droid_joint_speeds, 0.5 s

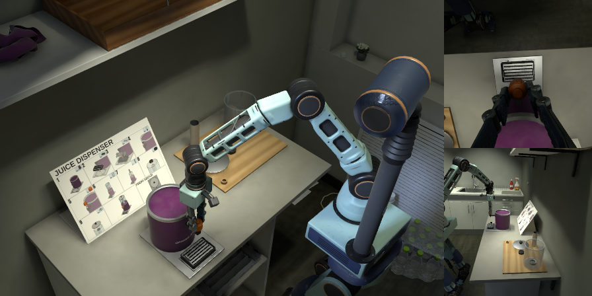R joints -39 33 17 94 -12 55 -134, 359 409 1000, 1 -1 -100, -25 97 -1, 33. Torso joints 396. Base. Camera -401 1051 2245, 52 -52 -68, -69 -72 2

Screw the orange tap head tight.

[-0.21, -0.02, -0.30, -0.01, 0.21, 0.00, 0.97, 0.80, -0.002, 0.000, 0.000, 0.000]
